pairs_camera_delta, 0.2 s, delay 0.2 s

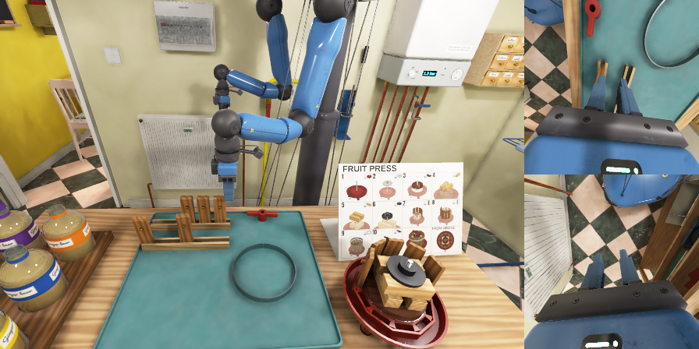R -200 -289 1265, -5 85 53, 41 50 -76, 30. L -100 59 746, -4 85 53, 6 53 -85, 24. Base. Camera 617, 5 -85 -53

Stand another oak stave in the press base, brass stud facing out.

R: position x=+0 y=+0 z=+0 | L: position x=-33 y=-6 z=+21 rotation rx=+0.2 ry=-0.5 rz=+0.1 | base forward=+0 left=+0 turn_left=+0.0
